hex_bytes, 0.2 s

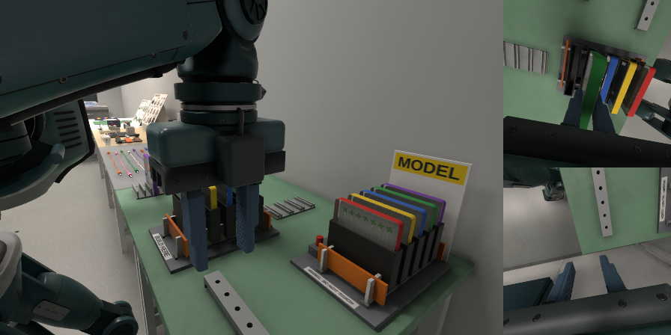R -26 145 217, 1 100 0, 83 0 55, 40. L -48 131 609, 0 100 0, -83 0 -55, 16. Base. Camera 358, 0 28 96, 100 -1 0

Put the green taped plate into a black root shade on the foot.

800800800800800800A287F37FE850800800800FF0800800800
